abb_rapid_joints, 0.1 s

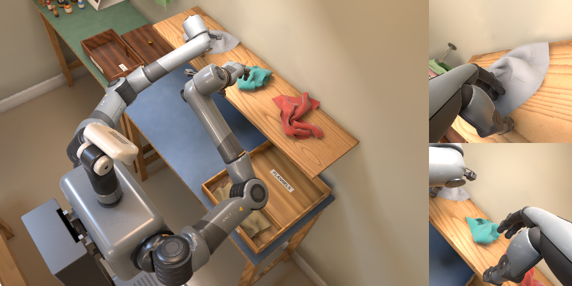R joints 81 14 -42 95 31 -97 56, 582 143 1346, 27 8 -96, 92 28 28, 70, tips 17 4 124, 27 89 125, 6 90 125, -16 90 121. L joints 55 53 -24 74 31 -92 57, 710 447 1217, 6 -1 -100, -70 -72 -3, 43, tips 17 -17 123, 26 -77 125, 6 -77 124, -15 -78 121. Torso joints 762. Base. Camera -48 -476 2259, 39 42 -82, 78 -63 5
T_ROB_R: MoveAbsJ [81.2,13.6,-42.4,95.3,31.1,-97.2,56.2], vmax, fine, tool0;
T_ROB_R: g_MoveTo 69.6;
T_ROB_R: Set_thumb [16.9,3.6,123.8];
T_ROB_R: Set_index [27.5,89.4,124.9];
T_ROB_R: Set_middle [5.6,90.0,124.9];
T_ROB_R: Set_ring [-16.4,89.9,120.8];
T_ROB_L: MoveAbsJ [55.4,52.7,-23.8,73.8,31.3,-91.5,57.2], vmax, fine, tool0;
T_ROB_L: g_MoveTo 43.1;
T_ROB_L: Set_thumb [17.1,-17.3,123.5];
T_ROB_L: Set_index [26.3,-76.9,124.6];
T_ROB_L: Set_middle [5.6,-77.0,124.1];
T_ROB_L: Set_ring [-15.3,-77.9,121.4];
Set_torso [762.0];
Set_base [0.0,0.0,0.0];

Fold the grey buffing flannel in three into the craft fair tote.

T_ROB_R: MoveAbsJ [81.2,13.6,-42.4,95.0,31.1,-97.1,56.1], vmax, fine, tool0;
T_ROB_R: g_MoveTo 69.5;
T_ROB_R: Set_thumb [17.1,3.9,123.7];
T_ROB_R: Set_index [27.0,89.7,124.9];
T_ROB_R: Set_middle [5.6,90.1,124.9];
T_ROB_R: Set_ring [-16.1,90.1,120.8];
T_ROB_L: MoveAbsJ [55.4,52.6,-24.0,73.4,31.2,-91.2,57.2], vmax, fine, tool0;
T_ROB_L: g_MoveTo 44.2;
T_ROB_L: Set_thumb [16.4,-16.5,123.3];
T_ROB_L: Set_index [26.2,-77.5,124.6];
T_ROB_L: Set_middle [5.6,-77.2,124.2];
T_ROB_L: Set_ring [-15.8,-77.7,121.4];
